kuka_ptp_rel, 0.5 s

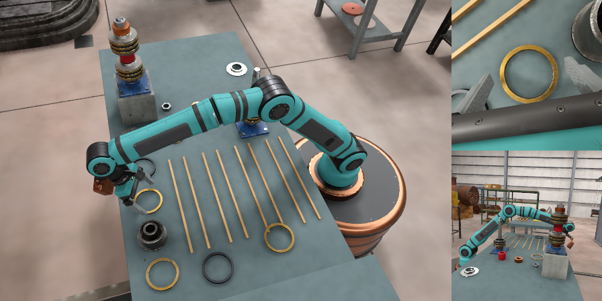R joints -1 39 66 12 102 24, 914 67 35, -46 19 -87, 38 92 0, 110. Camera 890 746 1111, -22 -58 -79, -95 30 4

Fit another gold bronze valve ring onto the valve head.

PTP_REL {A1 -0.02, A2 0.38, A3 0.88, A4 -0.19, A5 -1.15, A6 -0.56}
